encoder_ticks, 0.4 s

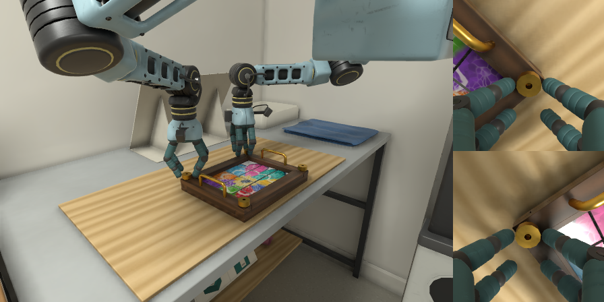R joints 42 30 -67 96 -131 90 92, 428 -104 56, 0 0 -100, -83 56 0, 26, tips 19 -21 131, 19 21 131, -19 20 131, -19 -20 131. L joints 63 33 -93 96 -115 76 111, 431 106 57, 0 0 -100, 71 70 0, 26, tips 19 21 131, 19 -21 131, -19 -21 131, -19 21 131. Torso joints 788. Base. Camera -76 490 332, 65 -68 -34, -72 -69 -1
2524,2386,1290,3144,560,3072,3095,26,19,-21,131,19,21,131,-19,20,131,-19,-20,131,2768,2429,994,3142,742,2908,3311,26,19,21,131,19,-21,131,-19,-21,131,-19,21,131,788,0,0,2048

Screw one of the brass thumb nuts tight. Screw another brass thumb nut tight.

2594,2424,1184,3185,619,3024,2551,26,19,-22,131,19,21,131,-19,20,131,-19,-21,131,2707,2455,1074,3144,707,2944,3925,26,19,21,131,19,-21,131,-19,-21,131,-19,21,131,788,0,0,2048
